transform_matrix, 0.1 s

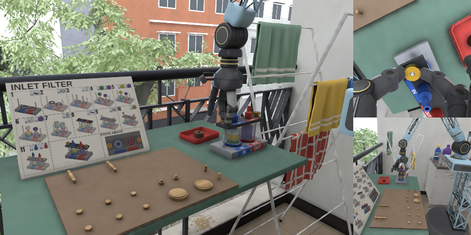R 621 102 141, 0 0 -100, 93 -36 0, 21, tips 0 -23 175, 30 97 176, 0 22 178, -30 95 175. Base. Camera -64 698 386, 83 -48 -27, -50 -87 2
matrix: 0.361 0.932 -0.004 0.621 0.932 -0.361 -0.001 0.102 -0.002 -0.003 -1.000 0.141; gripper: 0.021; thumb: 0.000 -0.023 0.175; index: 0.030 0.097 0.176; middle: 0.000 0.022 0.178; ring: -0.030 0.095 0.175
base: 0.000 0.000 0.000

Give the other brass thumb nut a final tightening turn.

matrix: 0.340 0.940 -0.004 0.621 0.940 -0.340 -0.002 0.102 -0.003 -0.003 -1.000 0.141; gripper: 0.006; thumb: 0.000 0.012 0.157; index: 0.030 0.098 0.176; middle: 0.000 -0.031 0.145; ring: -0.030 0.095 0.176
